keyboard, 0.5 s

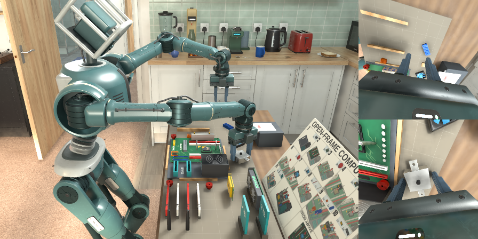R 252 643 1030, 0 100 -1, 89 0 45, 68. L 202 516 1345, 1 100 0, 100 -1 -2, 38. Base. Camera 683, 0 42 91, 100 0 0

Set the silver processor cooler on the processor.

R> x25
